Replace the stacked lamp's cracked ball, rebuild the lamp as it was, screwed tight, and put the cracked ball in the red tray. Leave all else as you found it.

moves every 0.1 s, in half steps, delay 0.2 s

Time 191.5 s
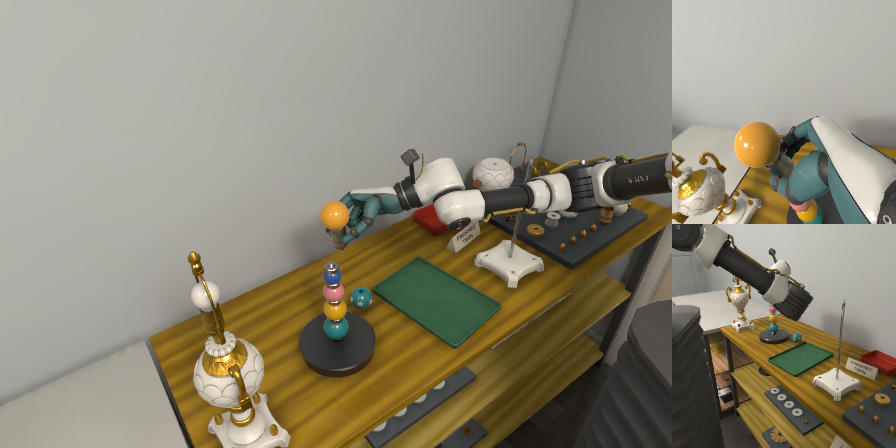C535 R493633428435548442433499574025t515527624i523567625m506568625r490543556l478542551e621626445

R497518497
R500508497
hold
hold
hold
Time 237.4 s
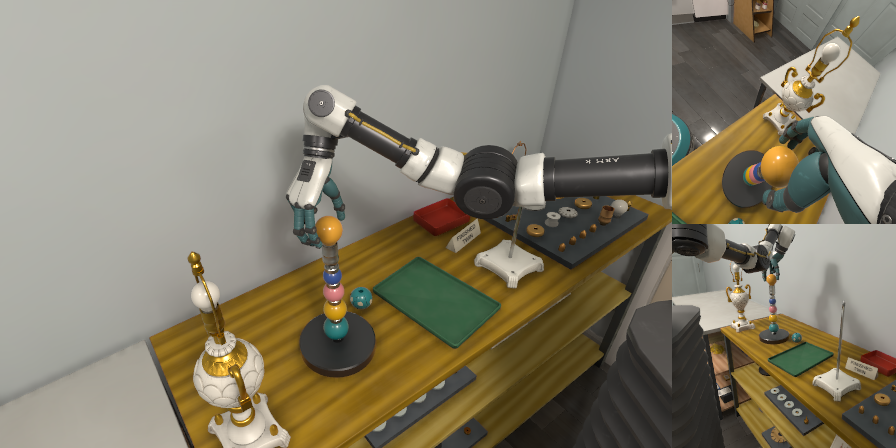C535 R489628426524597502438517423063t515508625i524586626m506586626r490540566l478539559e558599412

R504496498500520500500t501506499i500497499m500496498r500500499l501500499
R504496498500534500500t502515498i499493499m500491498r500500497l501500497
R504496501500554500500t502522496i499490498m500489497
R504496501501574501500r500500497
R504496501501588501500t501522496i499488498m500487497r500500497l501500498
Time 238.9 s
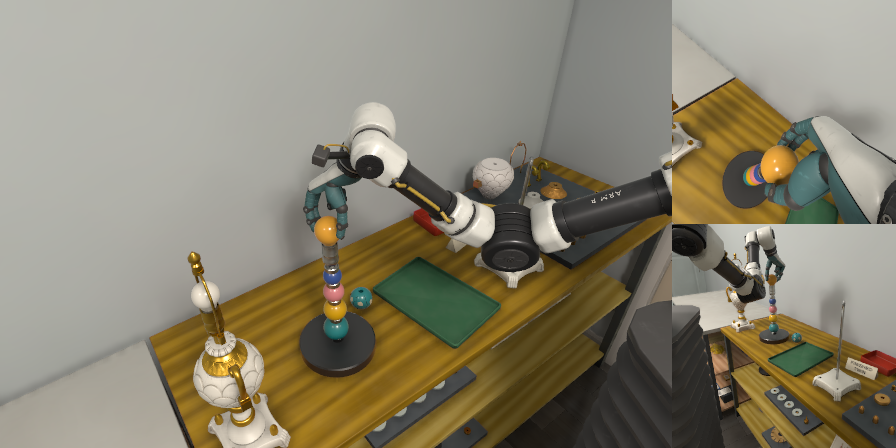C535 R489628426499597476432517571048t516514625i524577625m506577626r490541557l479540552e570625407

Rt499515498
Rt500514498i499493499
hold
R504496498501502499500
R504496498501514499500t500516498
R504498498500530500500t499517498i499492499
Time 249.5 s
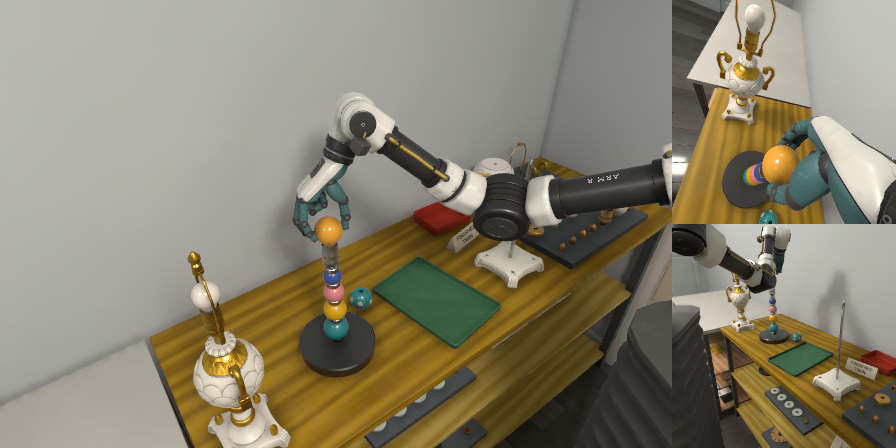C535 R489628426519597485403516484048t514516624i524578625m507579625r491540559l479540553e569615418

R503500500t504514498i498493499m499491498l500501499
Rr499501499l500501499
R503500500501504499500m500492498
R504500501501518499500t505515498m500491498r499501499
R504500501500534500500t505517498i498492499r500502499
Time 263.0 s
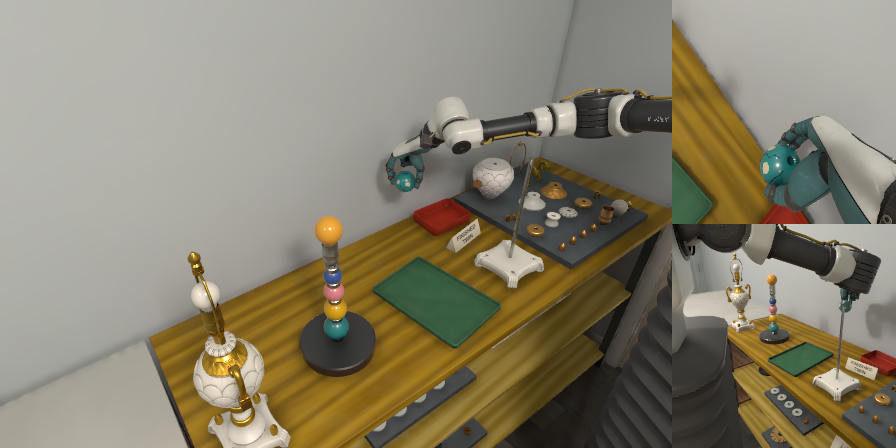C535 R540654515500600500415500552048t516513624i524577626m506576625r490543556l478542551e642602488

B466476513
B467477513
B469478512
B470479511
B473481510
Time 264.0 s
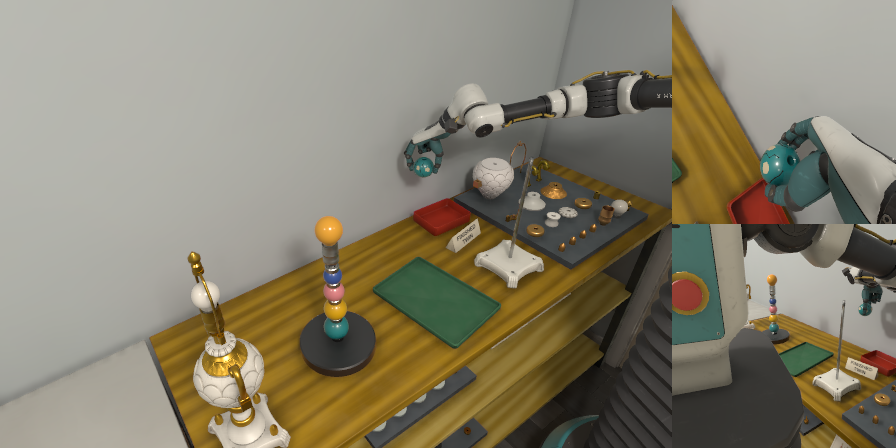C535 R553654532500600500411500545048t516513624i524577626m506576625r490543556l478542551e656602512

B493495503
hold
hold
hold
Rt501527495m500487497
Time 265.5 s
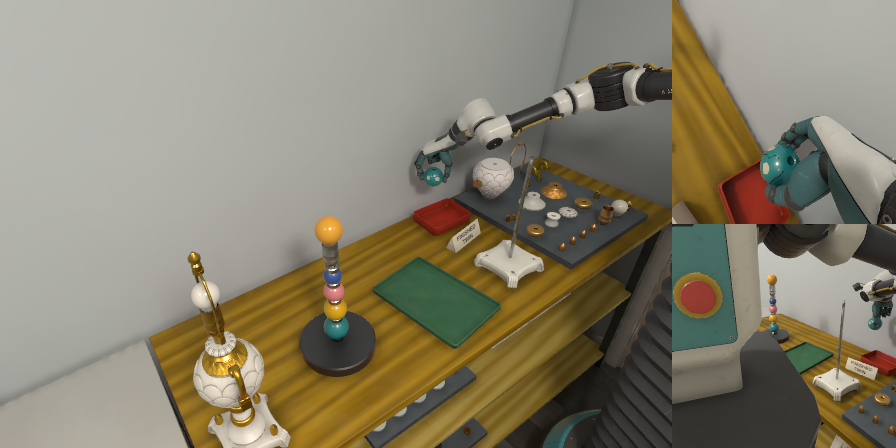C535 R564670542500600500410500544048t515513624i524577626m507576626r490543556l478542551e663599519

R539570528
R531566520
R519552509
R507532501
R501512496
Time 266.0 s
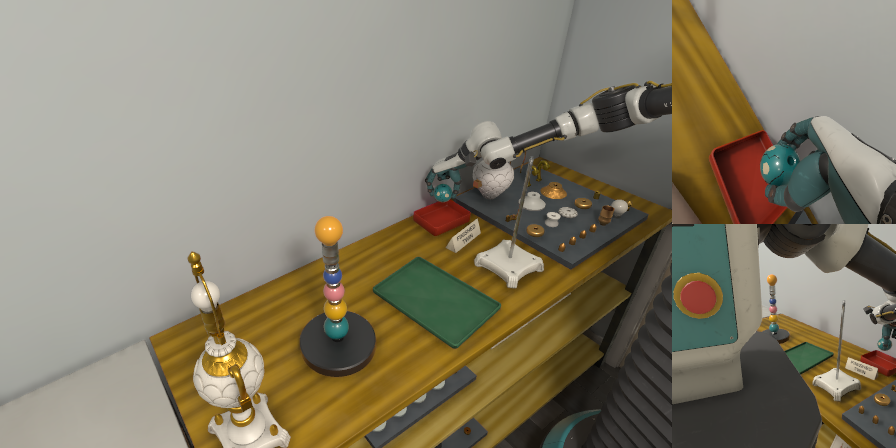C535 R573690550500600500410500544048t515513624i524577626m507576626r490543556l478542551e668612515

R501500496
hold
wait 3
Rt503528494i498486497
R501492496
hold
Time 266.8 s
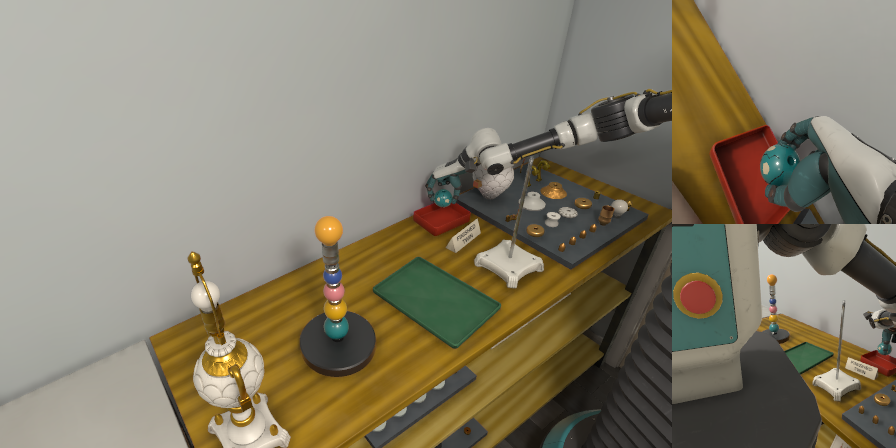C535 R573693550500600500410500544048t515513624i524577626m507576626r490543556l478542551e667617512

hold
hold
R504508496
R507522493
R507536493t501527494
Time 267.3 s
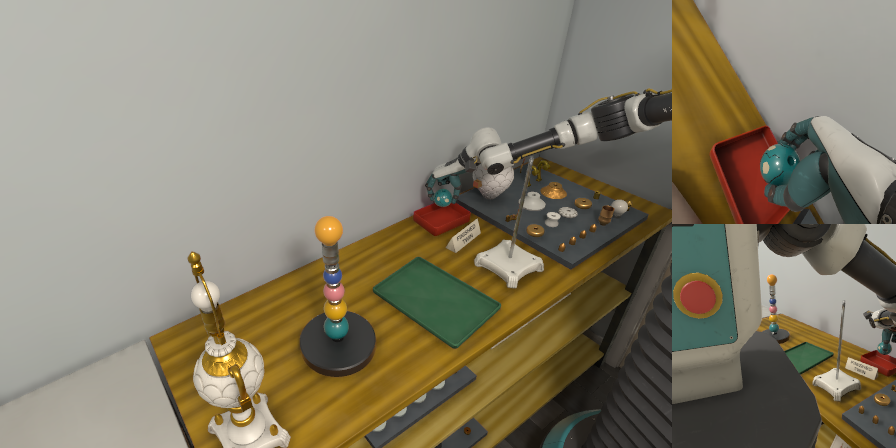C535 R573693550500600500410500544048t516513624i524577625m507576626r490543556l478542551e668617513

R504542496
R501542496
R501534496
R503522494
R503512494
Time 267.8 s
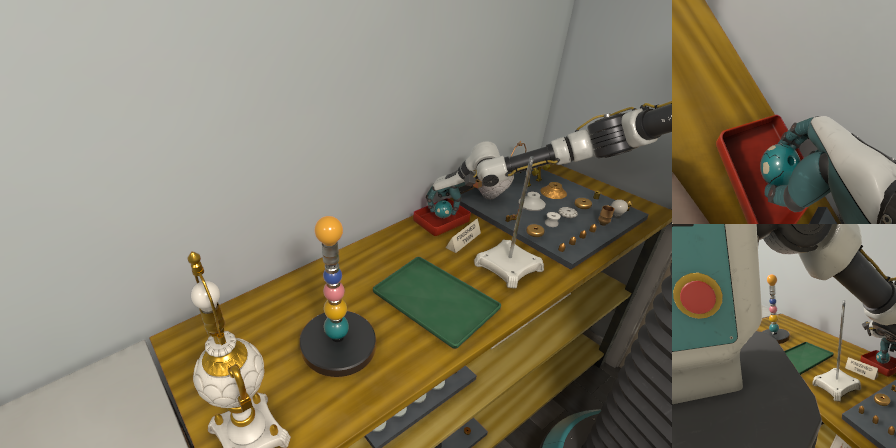C535 R574705550500600500410500544048t516513624i524577625m507576626r490543556l478542551e663627504

hold
R503498497
hold
hold
Rt500521497i499490499m500491498
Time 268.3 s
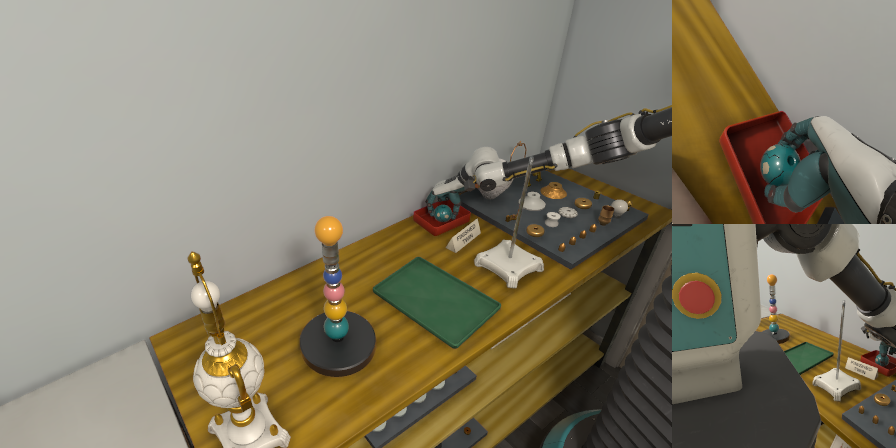C535 R574707549500600500410500544048t516513624i524577625m507576626r490543556l478542551e662628502

R503496497t500507500i500496500m500497500
Rt500499500i500501500m500501500
R503492497t500497500i500503500m500503500
R503480497t500496500i500505500m500505500
R503462497t500492500i500511500m500512500r500498504l500499502
R504442496t500493500i500508500m500509500l500498505
R508430491t499497500r500498507l500499504
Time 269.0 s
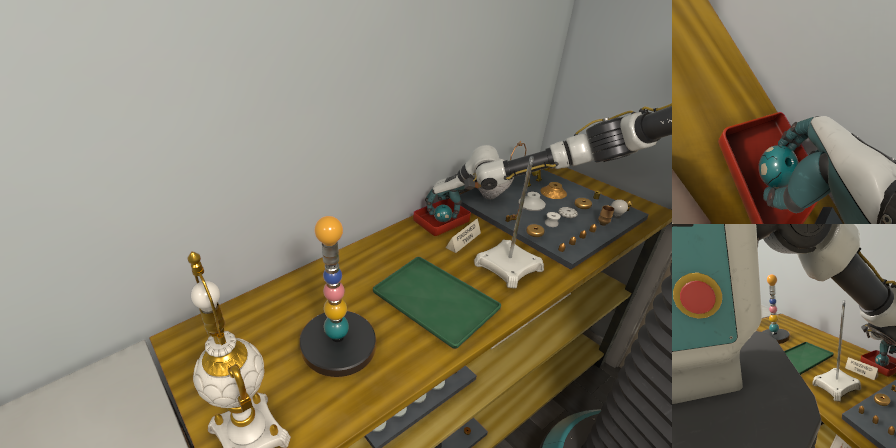C535 R574705550500600500410500544057t516509624i524581626m507580626r490543556l478542551e663627504

R516434482t499501500m500501499r500500504
R524446474r500500504l500500502
R526456469t500502500r500500502
R522468474r500500502
R516476480r500500502l501500502
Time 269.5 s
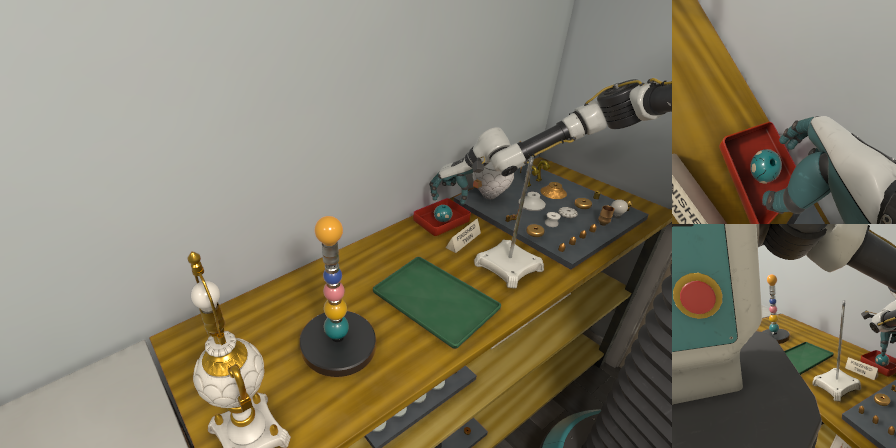C535 R578690546500600501410499544068t515505624i524588625m507588625r490541563l478540556e672610517

R512484481
Rr500499501
Rr500499501l500499501
hold
hold
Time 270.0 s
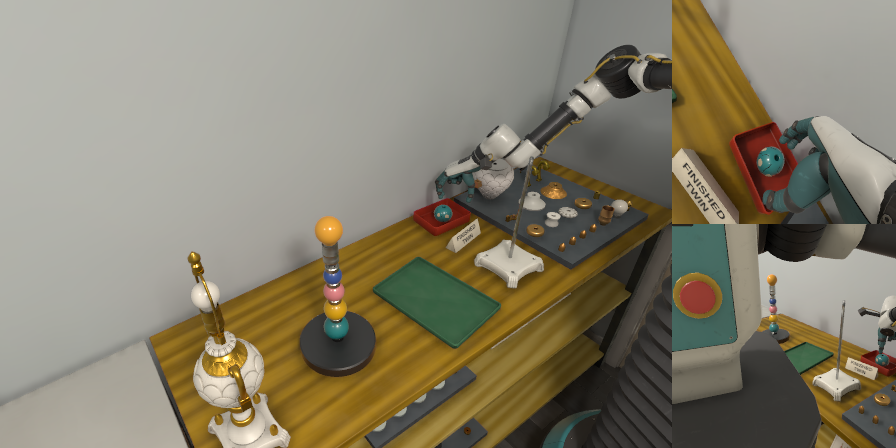C535 R580687542500600500410500544067t515506624i524588625m507588625r490541566l479540559e669592523

hold
hold
hold
hold
hold
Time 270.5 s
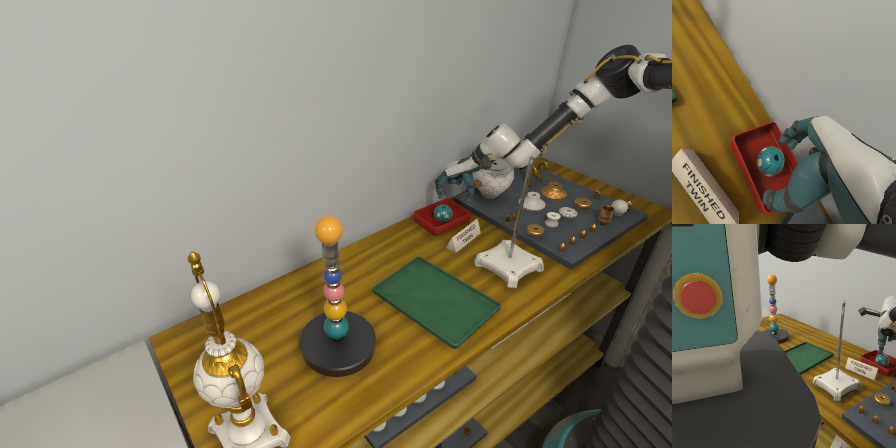C535 R581687542500600500410500544067t515506624i524588625m507588625r490540566l478539559e669592523

hold
hold
hold
hold
hold
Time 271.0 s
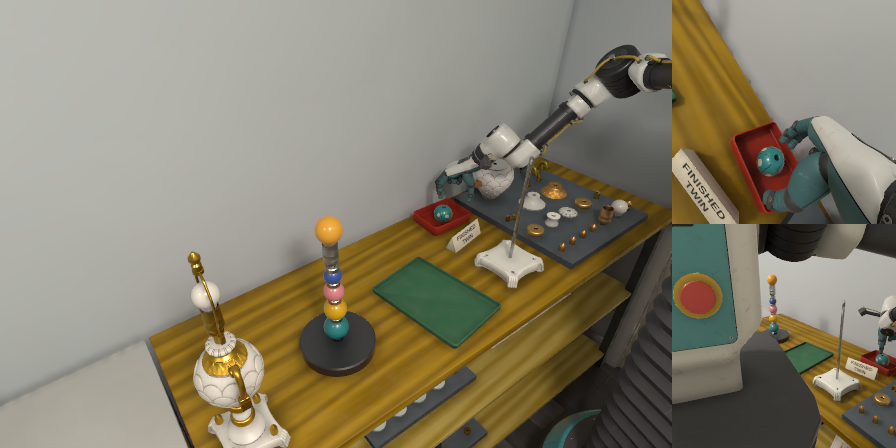C535 R581687542500600500410500544067t515506624i524588625m507588625r490540566l478539559e669592523

done
